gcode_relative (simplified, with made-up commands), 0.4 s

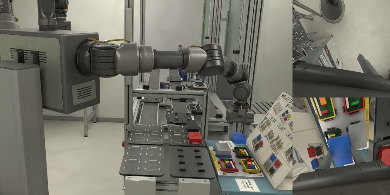R 568 -592 79, 0 0 -100, -49 87 0, 55. L 375 292 437, 0 0 -100, 0 100 0, 110. Base. Camera -732 -928 598, 82 51 -26, 54 -84 2

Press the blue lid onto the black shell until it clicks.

T1 G91 G1 X-4.7 Y-23.0 Z-20.9 A0.0 B0.0 C0.0 S45.2
T2 G91 G1 X0.0 Y-0.3 Z0.1
